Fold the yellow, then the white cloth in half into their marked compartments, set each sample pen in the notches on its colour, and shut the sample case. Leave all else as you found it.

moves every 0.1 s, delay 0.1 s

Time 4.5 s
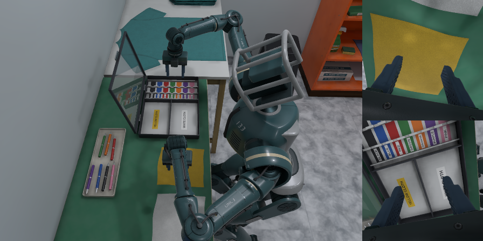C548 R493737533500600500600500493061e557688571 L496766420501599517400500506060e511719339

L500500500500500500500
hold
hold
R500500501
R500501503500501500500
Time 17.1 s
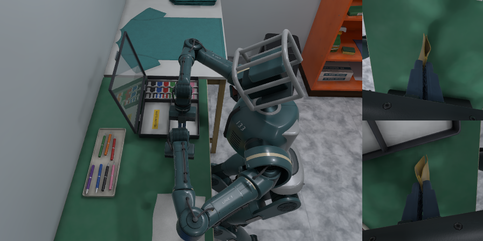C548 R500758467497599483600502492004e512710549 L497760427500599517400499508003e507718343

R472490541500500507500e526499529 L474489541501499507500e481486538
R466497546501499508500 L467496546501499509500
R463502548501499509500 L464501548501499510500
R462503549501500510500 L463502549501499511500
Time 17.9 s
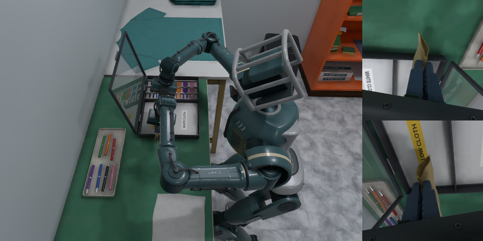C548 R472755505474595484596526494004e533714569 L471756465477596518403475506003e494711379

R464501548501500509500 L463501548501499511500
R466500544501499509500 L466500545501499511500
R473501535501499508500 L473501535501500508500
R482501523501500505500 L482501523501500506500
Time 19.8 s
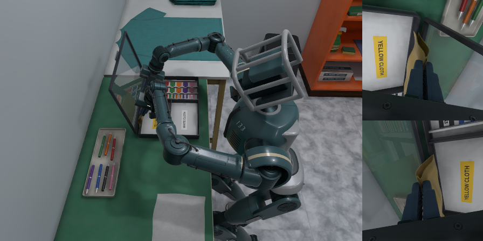C548 R454756528459590485591541496004e541717574 L453757488461590519409459504003e495711406

R504520500500500503500 L503520500500500504500
R507526500500500504500 L506525500500500505500
R512527500500500505500 L512527499500500505500
R517524499500500506500 L516525498500500505500e499505494
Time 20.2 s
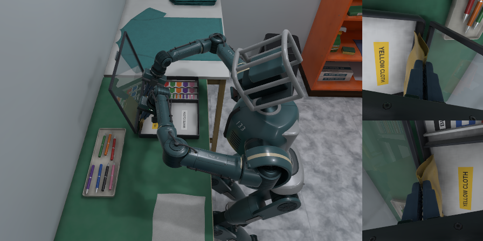C548 R456763528456588485590544496004e544720575 L455765488457588519411455504003e494714405

R521520499500499506500e523504508 L520521499501500506500
R522518499500499505500 L521519499500500505500
R522516499500500504500 L522517499500500504500
R522516499500500503500 L521516499500500503500
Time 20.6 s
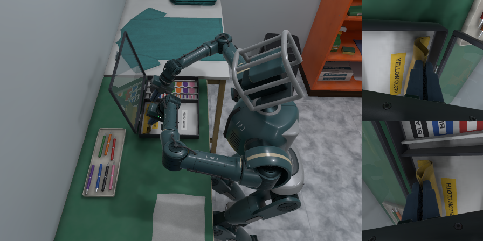C548 R464772528448584485586552496004e553722578 L463774488450584520415448504003e494716403

R521514499500500503500 L521514499500500503500
R520513499500500503500 L520513499
R515510499 L515510499500500502500
R509506499500500501500 L510507499
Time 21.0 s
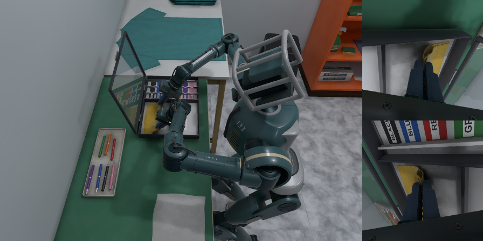C548 R473779527444582486583556496004e562723580 L471780487446582520417445504003e494719404

R504503500
hold
hold
L500500500
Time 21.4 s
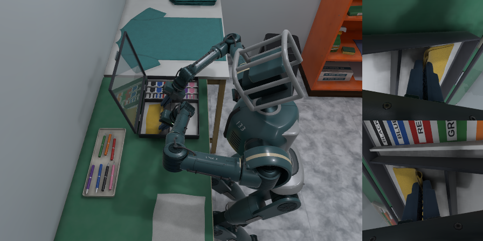C548 R475780527444581486582556496004e564723580 L474782487445581520417444504003e494720404

R500500500500500500511 L500500500500500501512
hold
hold
hold
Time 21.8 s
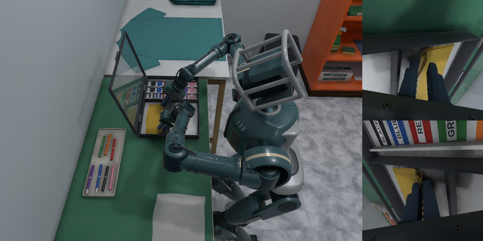C548 R475780527444581486582556496004e564723580 L474782487445581520418443504015e494720404

hold
hold
hold
hold
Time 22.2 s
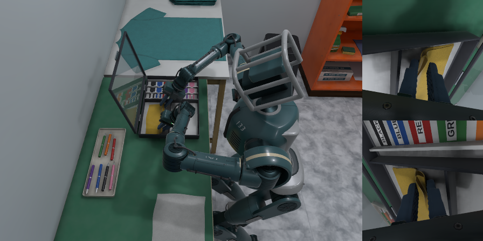C548 R475780527444581486582556496015e564723580 L474782487445581520418443504015e494720404

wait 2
R503496500 L503497500
R507491500 L507492499500499499500
R512483500500500499500 L512484499500499498500
R514478501501500497500 L515478498499500496500
R514475498500500493500 L515474496499500492500
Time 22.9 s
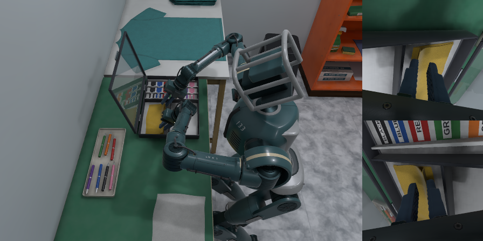C548 R478777527444582486583556496015e567723581 L477778487446582519417444503015e494718404

R513474492500500488540 L514474491499500488540
R512480473499500487540 L511481474499500488540
R510488454499500489540 L509489454499501490540
R508494440499500492500e443493487 L508494440500501491500e499498438
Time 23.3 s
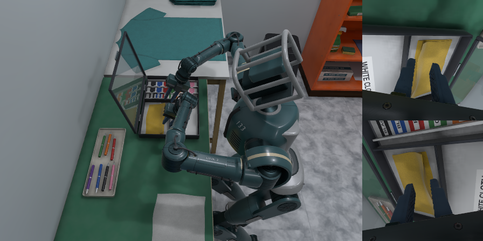C548 R484767523456588485590544496029e564721580 L482768482458589518410456504028e493714398

R507496435500501493500 L507497435500500492500e504499433
R508497433500501493500 L506498434499500493500e510501432
R508498432499500493500 L506499433499500493500e517503433
R508498433499500494500 L507498433499500493500e524502432
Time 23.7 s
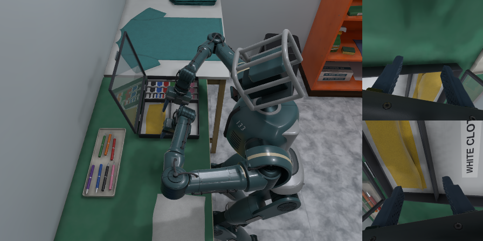C548 R487765497466593485594534495060e538718572 L485766456468593519406467505059e495714372

R508497434499501494500 L507497434499501493500e531502434
R509497433499501493500 L507497433499501493500e538503437
R509497432499500493500 L506498433500500493500e545504441
R508497433499500493500 L506498434500500493500
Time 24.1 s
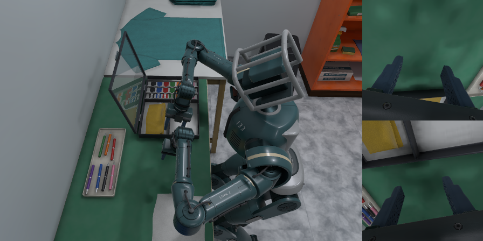C548 R490764469475596485597524494060e513715551 L488765428477596518403476506059e507715344

R508497433499500494500 L506498434499500494500
R509497433499500494500 L507498433499501494500
R509497433499500494500e484497435 L507498433499501493500
R509497433498500493500e491496436 L506497433499500493500
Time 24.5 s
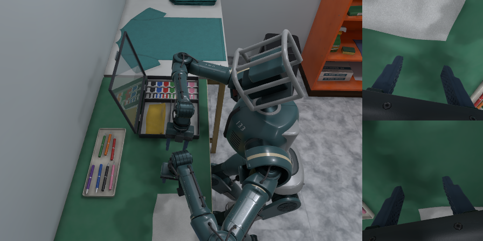C548 R493763441484598485599515493060e499713523 L491764400486597518401485507059e530717323

R508497434499500493500 L505497434499500493500
R508497435499500494500 L506497434499500494500
R507497439499500494500 L506498438499500494500
R506498452499500495500 L505498451499500495500
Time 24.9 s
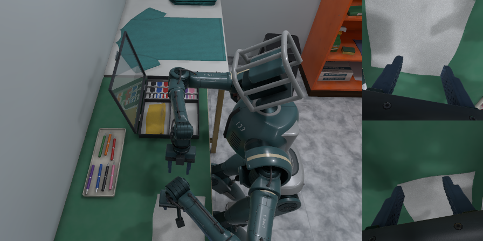C548 R497761413494599485600505493060e497713496 L494763372496598517400495507059e551720314

R503498468 L502499468
R501499484499500499500 L501499485499500498500
L500500495
hold
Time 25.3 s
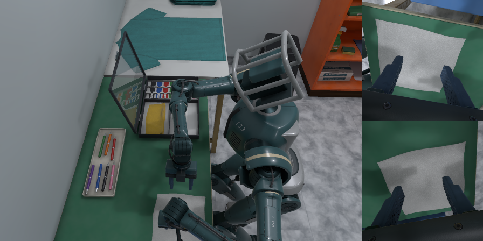C548 R499761398499599484600500493060e500714481 L496762357501599517400500507059e559721312

hold
hold
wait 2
R499500501
hold
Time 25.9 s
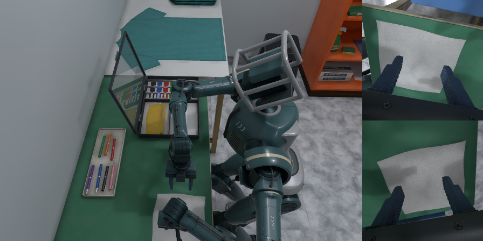C548 R498761398499599484600500493060e500714481 L496762357502599517400501507059e559721312

hold
hold
R501509500 L501509500
R501520500 L502520500
R501535501499500500500 L503535500
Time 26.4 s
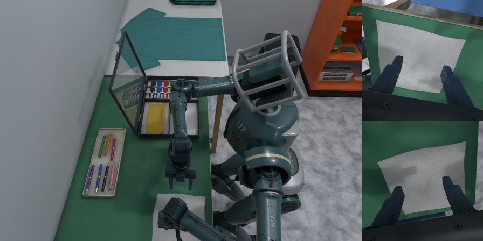C548 R498762398499599484600500493060e500714481 L496763357502599517400501507059e559721312

R501544501e497520504 L504545501500501501500
R501543501 L504543501
R501533501 L503534500
R501522501 L501523500
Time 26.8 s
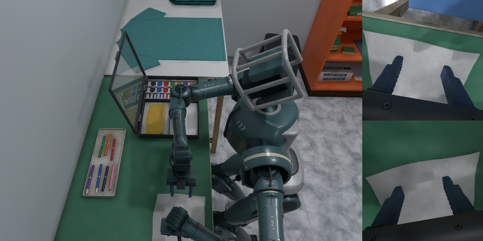C548 R499778398499599483600500493060e499722482 L498779357501599516400500508059e562721312

R500512500 L499512500
R500506500 L500505500
R500502500
hold
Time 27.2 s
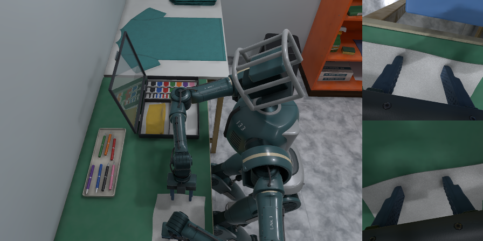C548 R499785399499599483600500493060e499726482 L498786357501599516400500508059e561722312

hold
R500501500 L500502500
R500502500
R500503500
L500503500
R500504500
hold
R500504500500500500490 L500503500501499500490
R500503500500500500490 L500503500501499500490
R499503500500500501490 L500503500500500500490
R499504500501500501490 L499503500500500501490
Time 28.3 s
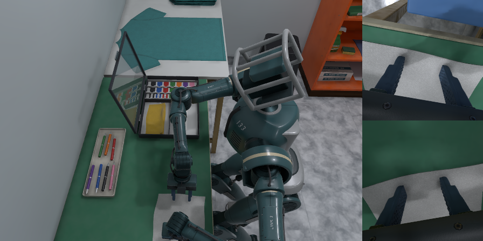C548 R499785399499598482600500493051e499726482 L498786357502599517400501508050e561722312

R499504500501500500490 L499503500500500501490
R497504500500501500490 L499503499500500501490
R497503500500501500490 L498503499500500501490
R499504501500500501490 L498503499500500501490
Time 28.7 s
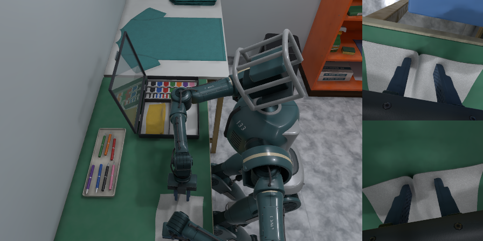C548 R499785398499598483600500492032e499726482 L498786358502599516400500508032e562722312

R499504500501500501490 L498503500501500500490
R499504500501500500490 L498502500500500500490
R499504501500500500490 L498503500500500501490
R500504501500500500493 L499503500500500501493
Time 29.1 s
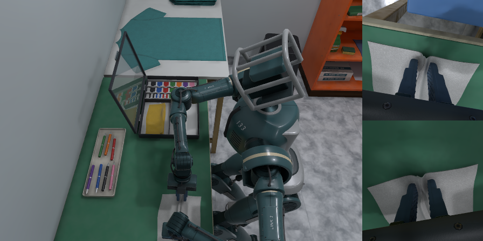C548 R499785398498598483600500492013e499726482 L498786358502599517400500508013e561722312

R500504501501500500494 L500503499500500500494
hold
hold
hold
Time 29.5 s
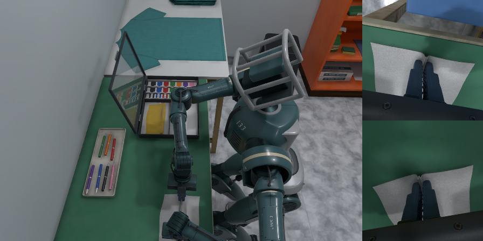C548 R499785398498598483600501492004e499726482 L498786358501599517400500508003e562722312

hold
hold
hold
hold
L499504499
L499504499500500500500
hold
L500503499
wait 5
L499504499
hold
hold
L500503499
hold
hold
hold
L499504499
hold
hold
L500503499
hold
hold
hold
L499504499
hold
hold
R499505500 L500503499
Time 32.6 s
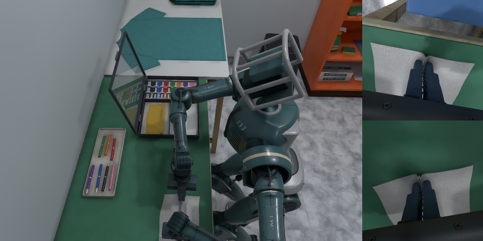C548 R499785398498598483600501492004e499726482 L498786358501599517400500508003e562722312

hold
R499504501
L499504499
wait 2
R499498501 L500498500
R499492503 L500492502
R499480505 L500480505
R499471509500499499500 L500470509
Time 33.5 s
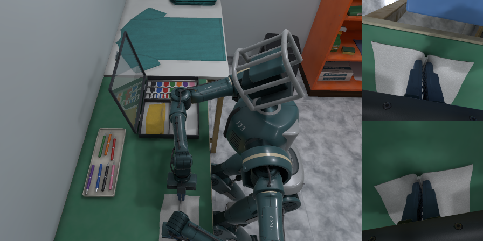C548 R499782399498599483600500492004e499724483 L498784358501599517400500508003e562722312

R499468516 L501467517
R501468525 L502468525
R501469532501500500500 L503469532
R502470536 L504469537
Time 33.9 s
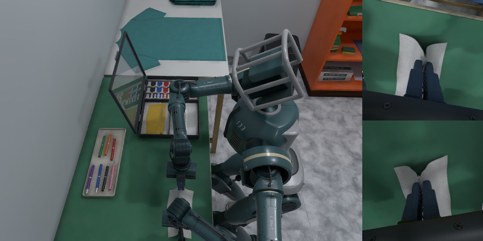C548 R499769407499598483600500493004e497718493 L498770366501599517400499508003e556721313

R503472539e498485538 L504472539500500499500
R503474542500500499500e500487541 L505475541500500498500
R504480545500500497500e502493544 L506480545500500497500
R506486550501500496500e505497548 L508486550500500496500
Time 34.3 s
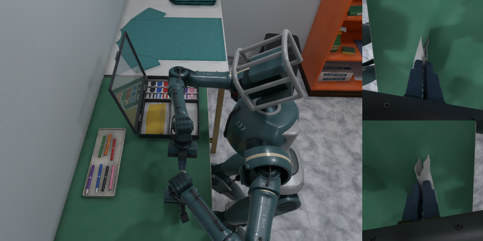C548 R500758421499599483600500493004e496714505 L500760381502599516400500508003e546719315

R507494554501500494500e508504552 L509494554500499494500e452490524
R508499557500500493500e513508557 L511498556500499493500
R509501560500499492500e518510558 L511500559500500493500
R510502561500499493500 L511502560500500492500
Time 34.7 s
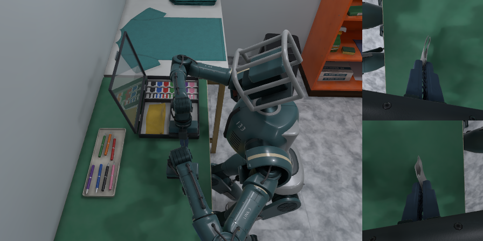C548 R503754443506598482599492493004e500714527 L503756403509598516401508507003e525715326

R510502560501499493500 L511502559500499492500
R510502560501500492500 L511502559500499493500
R509502561501500492500 L511502559500499493500
R509502561501499492500 L511502560500500493500e470497557
